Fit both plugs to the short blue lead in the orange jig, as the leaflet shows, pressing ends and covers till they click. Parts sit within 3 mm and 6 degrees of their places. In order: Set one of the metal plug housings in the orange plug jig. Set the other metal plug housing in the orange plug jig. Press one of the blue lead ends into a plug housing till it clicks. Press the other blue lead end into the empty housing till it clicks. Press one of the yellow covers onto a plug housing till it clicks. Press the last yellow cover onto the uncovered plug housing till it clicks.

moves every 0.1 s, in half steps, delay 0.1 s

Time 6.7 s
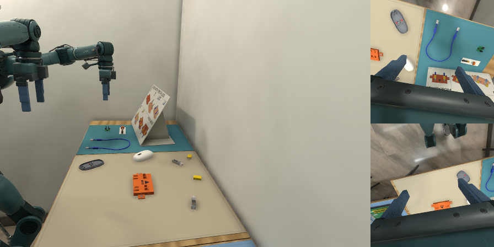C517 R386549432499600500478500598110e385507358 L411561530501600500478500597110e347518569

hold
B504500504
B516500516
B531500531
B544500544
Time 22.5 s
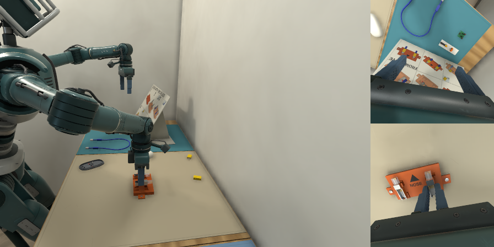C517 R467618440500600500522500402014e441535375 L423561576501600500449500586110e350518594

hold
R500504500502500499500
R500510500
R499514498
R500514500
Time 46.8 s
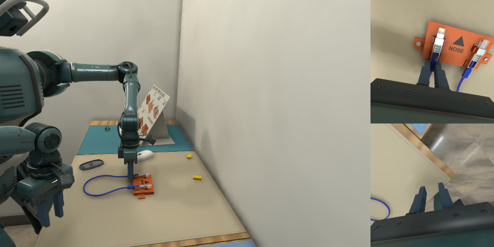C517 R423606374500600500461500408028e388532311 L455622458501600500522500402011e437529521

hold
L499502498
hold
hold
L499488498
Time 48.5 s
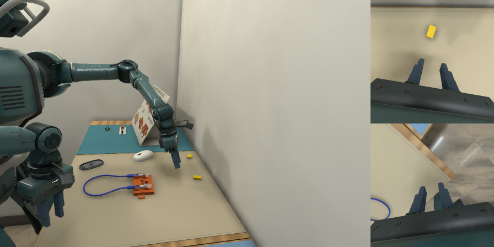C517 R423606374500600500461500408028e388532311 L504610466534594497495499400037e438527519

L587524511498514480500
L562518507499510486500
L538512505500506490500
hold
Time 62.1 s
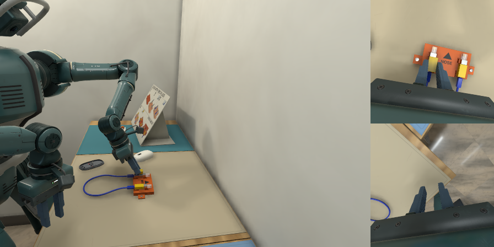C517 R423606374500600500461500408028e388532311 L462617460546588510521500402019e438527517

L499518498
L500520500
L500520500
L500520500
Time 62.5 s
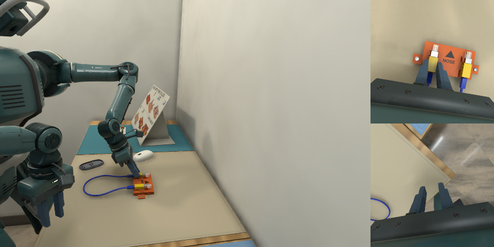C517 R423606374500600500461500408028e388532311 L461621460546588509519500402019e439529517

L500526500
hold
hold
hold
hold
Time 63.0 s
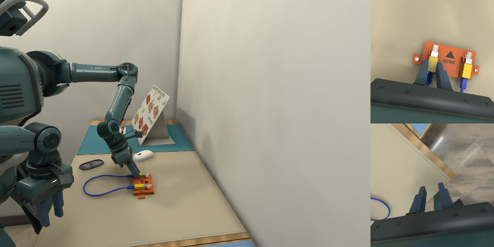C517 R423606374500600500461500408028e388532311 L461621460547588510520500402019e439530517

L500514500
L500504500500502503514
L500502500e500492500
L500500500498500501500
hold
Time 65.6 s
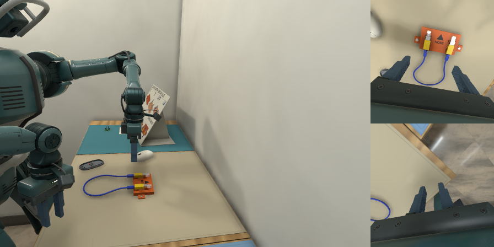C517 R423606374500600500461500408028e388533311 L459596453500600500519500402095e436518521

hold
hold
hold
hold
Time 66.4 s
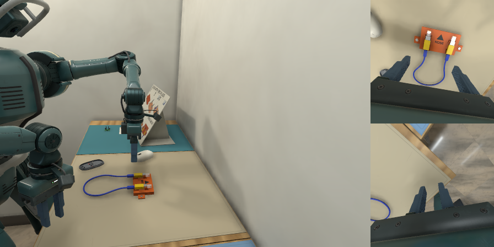C517 R423606374500600500461500408028e388533311 L459596453500600500519500402095e436518521

done
